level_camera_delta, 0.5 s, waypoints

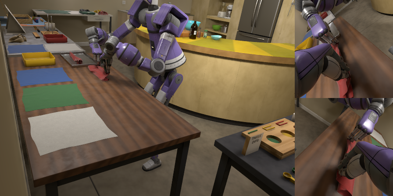R -301 483 1583, 1 100 0, 45 0 -89, 0, tips 16 39 124, 24 49 125, 6 48 126, -10 43 56. L -217 482 1442, 1 100 0, 52 0 -86, 0, tips 14 -37 125, 24 -49 125, 6 -50 126, -10 -43 56. Base. Camera 1409, 3 41 91, 100 -8 0

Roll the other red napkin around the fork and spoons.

R511528506500500500500t500511496i499496498m500494497r500499500 L511527507500500500500t502484495i498505498m499507496r500500500 B500500500
